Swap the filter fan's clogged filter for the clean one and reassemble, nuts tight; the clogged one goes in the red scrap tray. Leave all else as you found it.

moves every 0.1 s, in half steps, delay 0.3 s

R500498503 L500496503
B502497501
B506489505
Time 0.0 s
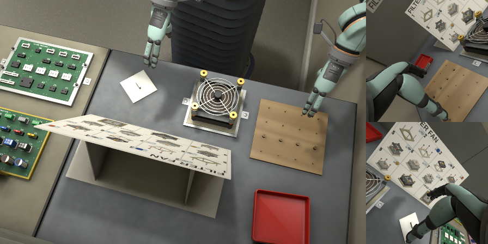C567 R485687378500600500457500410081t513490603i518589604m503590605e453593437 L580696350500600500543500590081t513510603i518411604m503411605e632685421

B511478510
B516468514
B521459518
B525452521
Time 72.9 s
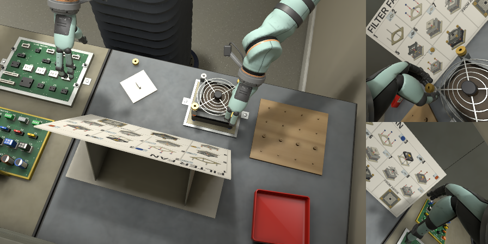C567 R436674363500600500475500403081t513490603i518589604m503590605e393582416 L532710344501600502544498590023t512478604i520443606m505442606e582635417

L498496504501608502500
L495496504500618503500
L494496502500618503500
L496496501500618500500
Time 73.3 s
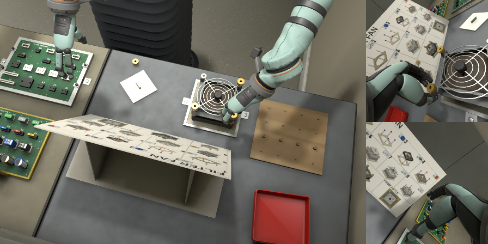C567 R436674364500600500475500403081t513490603i518589604m503590605e393581416 L533710344501600501588499547023t512478604i520443606m505443605e581637415

L496496501500618497500
L497494503500618497500
L498494504500618497500
L498494504499618496500
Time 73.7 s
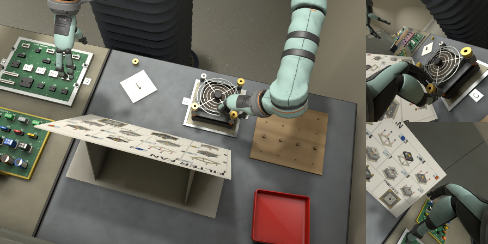C567 R436674363500600500475500403081t513490603i518589604m503590605e393581416 L532710344499600500592501460023t512479604i520443606m505443605e567646403

L500494503499618496500e440488466
L500494503499618496500
L501494502499618496500t501499501i500503500m501503500e486494493
L500494500497618497500t501496501i500506500m501505500e506488500
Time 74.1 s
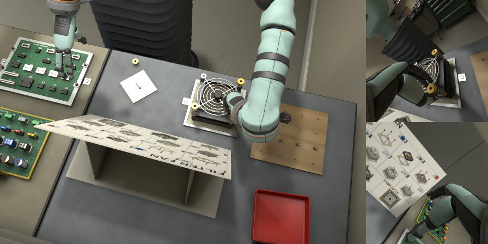C567 R436674363500600500475500403081t513490603i518589604m503590605e393581416 L532710344498600500527501404023t512479604i520443606m505443605e548647390

L498494501499610498500t501495500m500506500e519486505
L498496504499572498500t500494500i500506500m500506500
Lt500497499i500502499m500501499
L498496501500504500500t500493498i499504498m500502498
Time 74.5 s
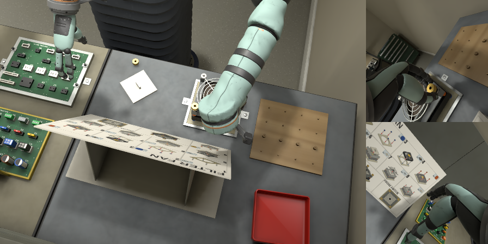C567 R436674363500600500475500403081t513490603i518589604m503590605e393581416 L532710344500600500441500419018t513477605i520446606m506447606e546645388

Lt500488496i499506498m500504498
L498496501500494500500t500485495i499507498m499506498
L498496504500454500500i499508498
L500496503500408500500m500507497
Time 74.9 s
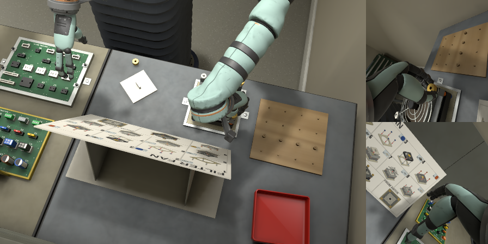C567 R436674363500600500475500403081t513490603i518589604m503590605e393582416 L532710344500600500425500434014t513475605i520448605m506448605e549644389

L500496503500388500500
L498496504500384500500t503487496
L498496504500384500500
L501496504500384500500
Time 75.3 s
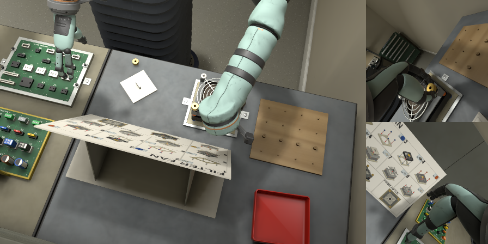C567 R436674363500600500475500403081t513490603i518589604m503590605e393581416 L532710344500600500463500407013t511474604i521449605m505449605e546643387

L501496504500384500500e559516536
L500496506500384500500
L500496506498384501500
L500496506498384501500
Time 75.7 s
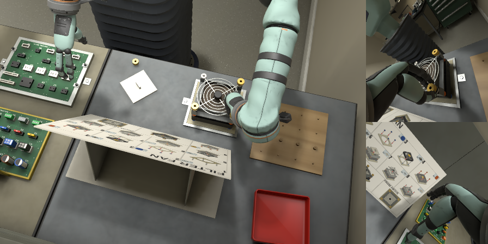C567 R436674363500600500475500403081t513490603i518589604m503590605e393581416 L532710343500600501549500413013t511474604i521449605m506449605e549642388

L500496506498384501500t504486496m499505498
L500496506497384500500
L498496504497388500500e556452555
L500496503499392498500
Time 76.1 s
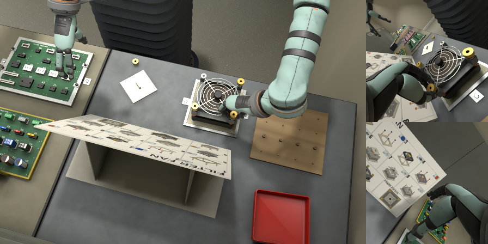C567 R436674363500600500475500403081t513490603i518589604m503590605e393581416 L532710344500600501599500484013t511474604i521449605m506449605e568643401

L498496504497408500500
L497496505496428501500
L495496507498440501500i498509497
L494496505501442502500e507524515
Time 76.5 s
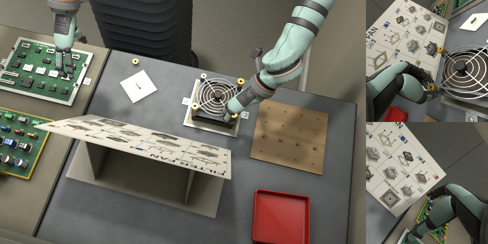C567 R436674364500600500475500403081t513490603i518589604m503590605e393581416 L532710343501600501578498563013t513473604i521448606m505449605e580633413

L494498505501426502500e509570529
L497496505497404500500e498584523
L500494503497390500500
L498496501499384498500
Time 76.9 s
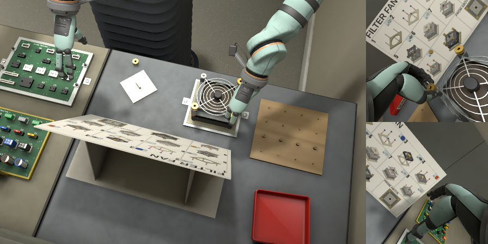C567 R436674363500600500475500403081t513490603i518589604m503590605e393582416 L532710344500600502539499592012t513474604i521448606m505449605e582629415

L497496503500382497500
L497496503500382497500
L497496503500414497500
L498496504500462497500
